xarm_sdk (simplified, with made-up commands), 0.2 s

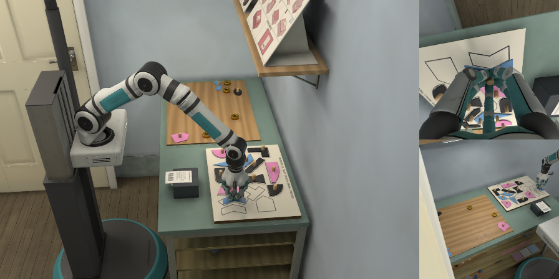R 622 -229 86, 1 2 -100, -45 89 2, 11, tips 0 -12 146, 13 -4 146, 9 12 146, -8 11 146, -11 -3 146. Base. Camera 432 -1518 1353, 5 80 -60, 100 -7 -1
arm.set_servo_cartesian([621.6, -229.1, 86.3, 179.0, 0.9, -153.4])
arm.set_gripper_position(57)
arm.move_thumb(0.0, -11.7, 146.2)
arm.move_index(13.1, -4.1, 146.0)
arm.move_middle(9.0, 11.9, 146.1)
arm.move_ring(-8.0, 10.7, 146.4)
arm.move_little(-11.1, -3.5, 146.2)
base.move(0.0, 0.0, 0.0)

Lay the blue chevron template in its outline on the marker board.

arm.set_servo_cartesian([619.5, -239.3, 75.6, 179.4, 0.6, -151.7])
arm.set_gripper_position(0)
arm.move_thumb(0.0, 0.9, 139.0)
arm.move_index(-3.0, 2.7, 135.0)
arm.move_middle(-1.2, -3.1, 135.1)
arm.move_ring(3.8, -3.9, 134.9)
arm.move_little(5.8, 1.6, 135.2)
